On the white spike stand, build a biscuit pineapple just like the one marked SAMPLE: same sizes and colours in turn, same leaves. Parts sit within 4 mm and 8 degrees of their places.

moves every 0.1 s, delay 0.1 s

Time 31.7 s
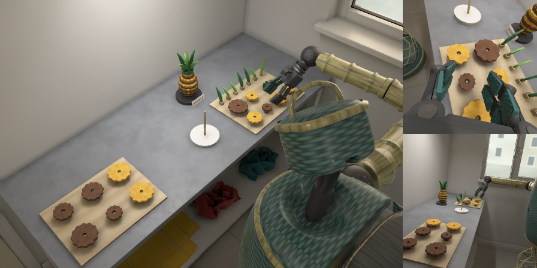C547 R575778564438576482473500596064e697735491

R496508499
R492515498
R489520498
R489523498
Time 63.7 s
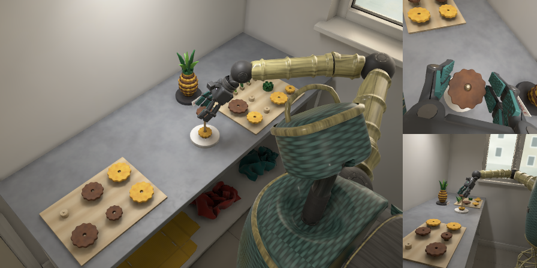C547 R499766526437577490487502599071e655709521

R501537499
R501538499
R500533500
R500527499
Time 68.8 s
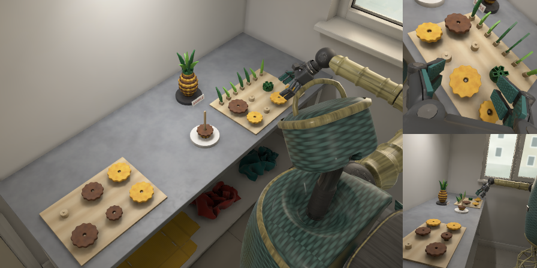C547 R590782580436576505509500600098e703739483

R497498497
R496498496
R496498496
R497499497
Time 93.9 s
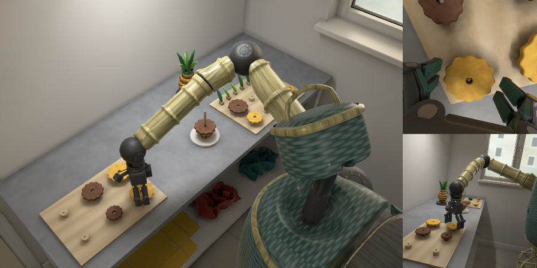C547 R441794450500600500480500598106e534689509

hold
R500500500500500500480
hold
hold
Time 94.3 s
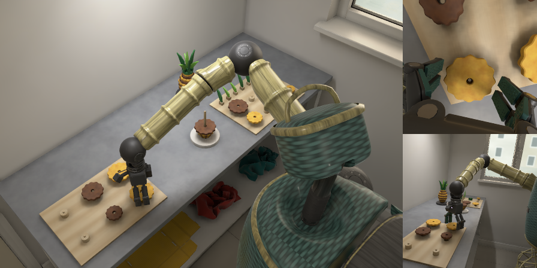C547 R441794450500600500480500598094e534689509

hold
R500495500
R500488500
R502480503e508492502
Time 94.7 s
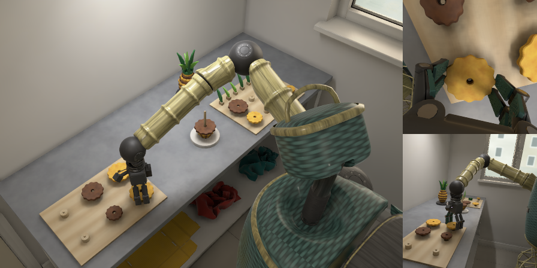C547 R441793450500600500480500598089e534688509

R507472509500501500500e517489506
R515470519e527487510
R523476529500501500500e536488514
R527480536500502499500e541491516
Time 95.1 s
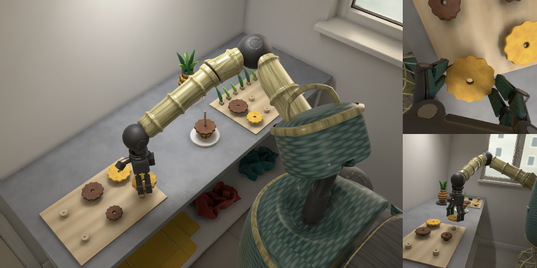C547 R446781455499600500481500598089e542683511

R528482537500502499500e542493515
R528482537e543494514
R529482537500502500500e544494513
R529482537e544495511
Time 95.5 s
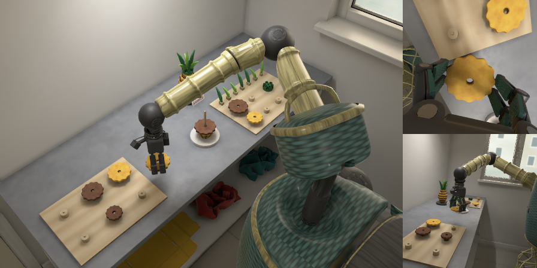C547 R458773472500600500483500599089e561680518

R528482537500501499500e542497509
R528482537500502499500e542498508
R528482537e542498506
R529482537501501499500e541500505
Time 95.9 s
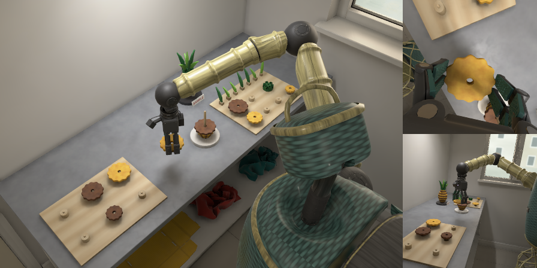C547 R471765488499600499486501599089e580679523

R529483537501502499500e540501504
R528485537e538502503
R527488535e536504502
R527492535500501500500e534505501
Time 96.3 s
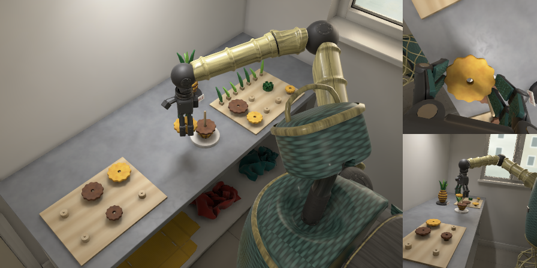C547 R484759504500600499488501599089e598679525

R526494535500502500500e533506501
R526496534e530508501
R524500532501501499500e526509501
R520501526
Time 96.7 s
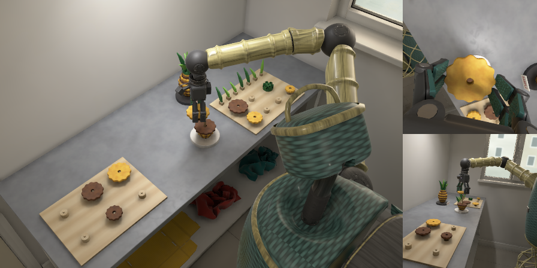C547 R496756519500600499490501599089e613683525

R514501517
R507500510
R502500504
hold
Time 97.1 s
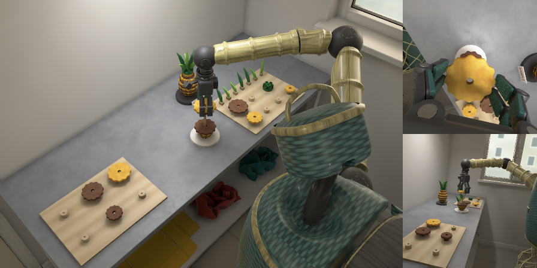C547 R501757526500600499490501600089e620685525

hold
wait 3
R499499498
hold
hold
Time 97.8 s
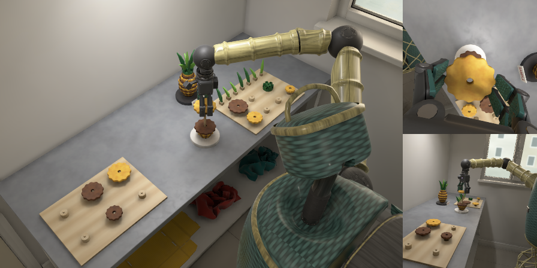C547 R501757526500600500490501600089e620685525

hold
R500506501
R501513501499500500500
R501516501
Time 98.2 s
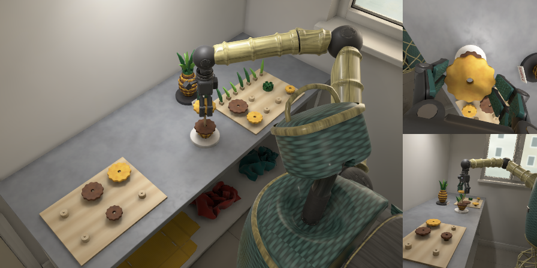C547 R501758526500600500490500600089e620685525

R501515500e501509503
R500516499
R499519500
R499527500
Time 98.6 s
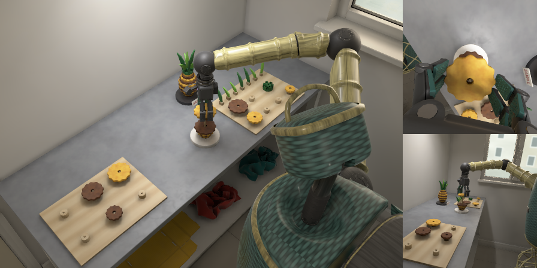C547 R501765526500600499490501600089e619688526

R500532499e498514505
R500530499
R501524499
R500517499
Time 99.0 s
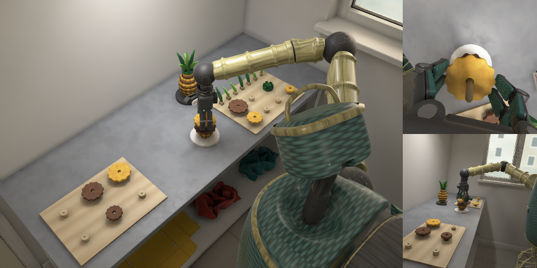C547 R501778527501600499490502600089e618693528

R500512499
hold
R500501500
hold
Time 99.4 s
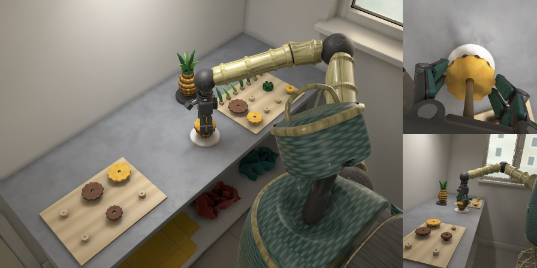C547 R501784526500600499490501600089e617695529

hold
R499499499500500500516
hold
hold
